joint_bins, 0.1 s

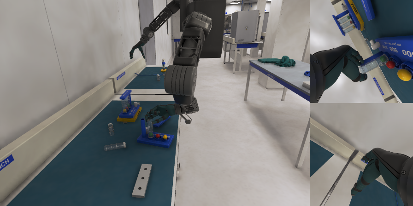R joints -17 132 -11 116 83 -16 50, 505 -427 327, 0 0 -100, 100 0 0, 96, tips 15 -12 123, 21 106 124, 4 106 125, -13 107 122. L joints 25 63 -114 123 -67 -102 41, 260 323 119, 64 75 -18, -76 65 3, 37, tips 15 -21 124, 23 -73 126, 6 -73 125, -10 -40 65. Torso joints 575. Base. Camera 78 1127 555, 18 -91 -38, -98 -17 -5

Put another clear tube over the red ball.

128 128 128 128 128 128 128 255 128 128 128 128 128 128 128 128 128 128 128 128 128 131 128 133 127 128 126 98 128 128 128 128 128 128 128 128 128 128 128 128 128 128 128 128
